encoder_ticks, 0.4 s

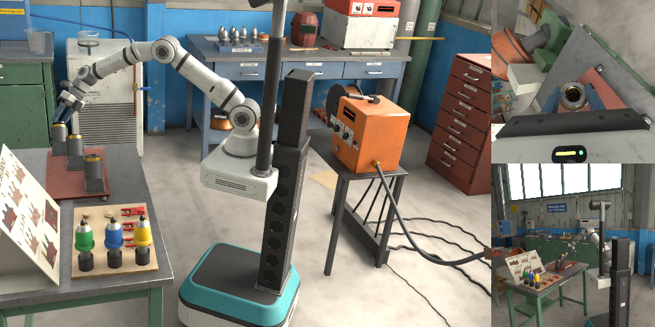R joints -9 51 69 -133 -46 -15, 787 230 152, 28 57 -77, -2 -80 -60, 48. Torso joints 486. Base. Camera -521 1813 999, 26 -85 -45, -94 -33 8
1949,2627,2837,537,1530,1881,48,486,0,0,2048

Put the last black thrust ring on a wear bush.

1943,2630,2842,543,1539,1877,35,486,0,0,2048
